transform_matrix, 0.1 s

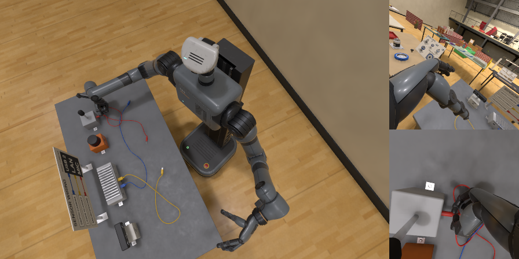R 489 -538 39, 54 58 -61, -44 -42 -79, 0, tips 16 40 105, 25 54 110, 6 45 64, -13 42 57. L 416 449 401, 56 -70 -44, -78 -62 -2, 96, tips 17 13 122, 29 -106 123, 6 -107 125, -18 -107 121. Base. Camera 421 348 1287, -23 -28 -93, -71 70 -4
right matrix: 0.715 -0.440 0.543 0.489 -0.699 -0.424 0.577 -0.538 -0.024 -0.792 -0.611 0.039; gripper: 0.000; thumb: 0.016 0.040 0.105; index: 0.025 0.054 0.110; middle: 0.006 0.045 0.064; ring: -0.013 0.042 0.057
left matrix: 0.260 -0.785 0.563 0.416 -0.357 -0.620 -0.699 0.449 0.897 -0.020 -0.441 0.401; gripper: 0.096; thumb: 0.017 0.013 0.122; index: 0.029 -0.106 0.123; middle: 0.006 -0.107 0.125; ring: -0.018 -0.107 0.121
base: 0.000 0.000 0.000

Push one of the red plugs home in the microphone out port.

right matrix: 0.719 -0.433 0.543 0.486 -0.694 -0.428 0.579 -0.537 -0.018 -0.793 -0.608 0.039; thumb: 0.020 0.053 0.098; index: 0.023 0.037 0.098; middle: 0.006 0.045 0.063
left matrix: 0.259 -0.785 0.563 0.416 -0.357 -0.620 -0.699 0.449 0.897 -0.019 -0.441 0.401
